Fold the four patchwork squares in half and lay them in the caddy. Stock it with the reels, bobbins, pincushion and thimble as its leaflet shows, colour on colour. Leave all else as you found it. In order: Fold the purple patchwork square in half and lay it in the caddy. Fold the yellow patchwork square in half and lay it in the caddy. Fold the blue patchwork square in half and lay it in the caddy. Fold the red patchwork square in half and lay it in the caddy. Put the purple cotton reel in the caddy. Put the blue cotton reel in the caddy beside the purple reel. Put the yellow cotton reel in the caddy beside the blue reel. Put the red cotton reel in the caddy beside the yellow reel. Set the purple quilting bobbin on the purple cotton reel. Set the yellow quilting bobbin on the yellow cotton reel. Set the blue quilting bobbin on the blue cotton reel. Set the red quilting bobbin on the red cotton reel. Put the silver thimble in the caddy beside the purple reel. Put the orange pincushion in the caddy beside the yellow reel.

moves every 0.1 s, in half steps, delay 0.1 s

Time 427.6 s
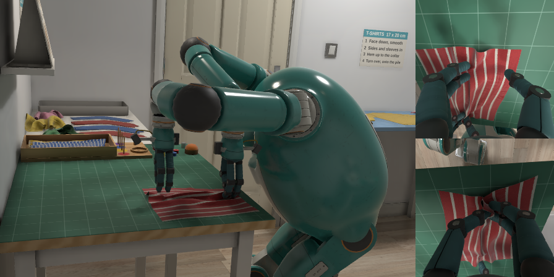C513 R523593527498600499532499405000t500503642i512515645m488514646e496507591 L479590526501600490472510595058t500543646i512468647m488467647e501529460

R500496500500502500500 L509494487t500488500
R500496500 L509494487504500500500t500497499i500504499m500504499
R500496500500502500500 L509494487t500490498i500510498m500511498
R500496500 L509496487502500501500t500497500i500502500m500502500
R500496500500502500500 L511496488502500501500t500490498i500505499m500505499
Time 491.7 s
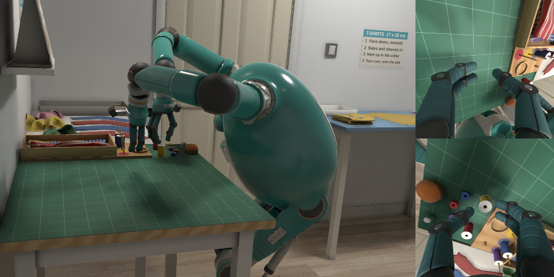C513 R470584625500600500435500424037t500472646i512527647m488527646e465500695 L453578577487592538470460587026t500522645i512479646m488479646e512527501

R500520500
R500516500
R500512500
R500508500
R500506500
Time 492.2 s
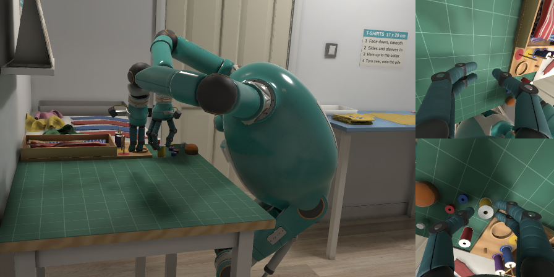C513 R470589625500600500435500424037t500472646i512527647m488527646e464502694 L453578577487592538470460587026t500522645i512479646m488479646e512527501

hold
hold
hold
Rt500506499i500494499m500496500
hold
Rt500506500i500494500m500496501
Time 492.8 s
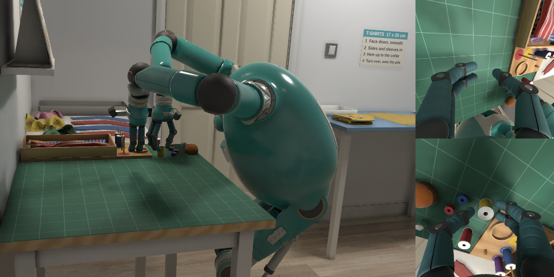C513 R470589625500600500435500424030t500476645i512523647m488524646e464502694 L453578577487592538470460587026t500522645i512479646m488479646e512527501

Rt500505500i500495500m500496500
Rt500505500i500495500m500495500
Rt500505500i500495500m500494500
Rt500501500i500495500m500498500
Rt500503499i500498499m500498499
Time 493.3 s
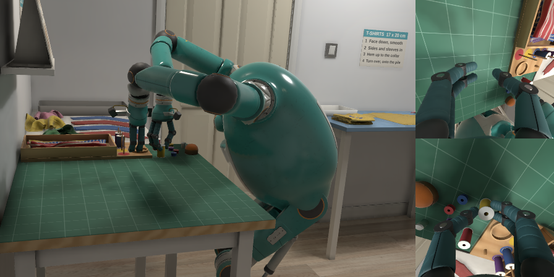C513 R470589625500600500435500424021t500481646i512517647m488520647e464502694 L453578577487592538470460587026t500522645i512479646m488479646e512527501

Rt500507497i500496498m500496498
Rt500511495i500494497m500493497
Rt500510496
Ri500494498m500492498
hold
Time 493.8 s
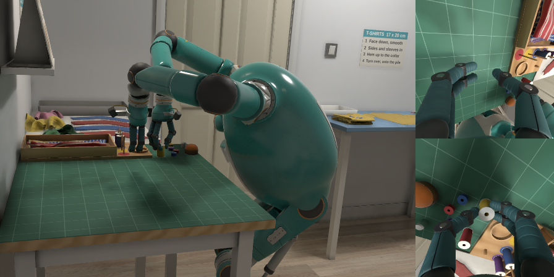C513 R470589625500600500435500424019t500482645i512517646m488520646e464502694 L453578577487592538470460587026t500522645i512479646m488479646e512527501

hold
R500492500
R500484500
R498474499
R500468500
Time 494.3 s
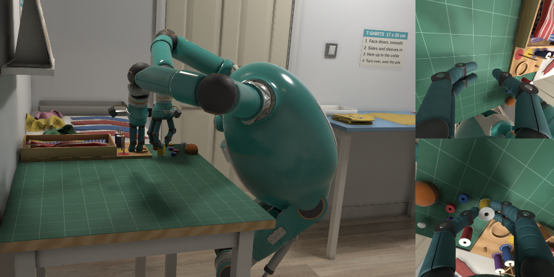C513 R470586624500600500435500424019t500482645i512517646m488520647e464500694 L453578577487592538470460587026t500522645i512479646m488479646e512527501

R500462500
R497458501
R493456501e511478508
R486456502e511480508
R476460503e508488511
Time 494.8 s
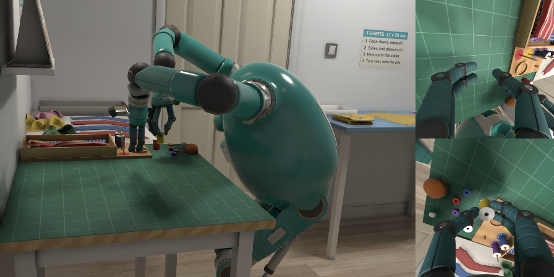C513 R468574625500600500435499424019t500482645i512517646m488520647e467495697 L453578577487592538470460587026t500522645i512479646m488479646e512527501

R469466504e504494509
R467474503e502498505
R467482503e500502504
R461488505e498504504
R457490505
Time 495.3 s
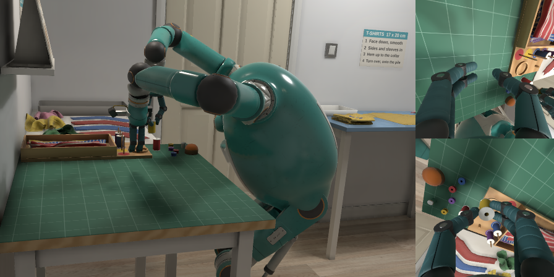C513 R459568626500600500435500424019t500482645i512517646m488520647e467495699 L453578577487592538470460587026t500522645i512479646m488479646e512527501

R454492505
R454494505
R453496505
R453498505
R454500505
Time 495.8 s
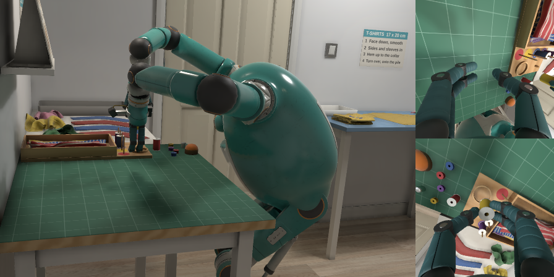C513 R446566627500600500435500424019t500482645i512517646m488520647e465499699 L453578577487592538470460587026t500522645i512479646m488479646e512527501

R457500505e497506494
R462504503e496506491
R467506503e495510493
R473508504e496510495
R481504501
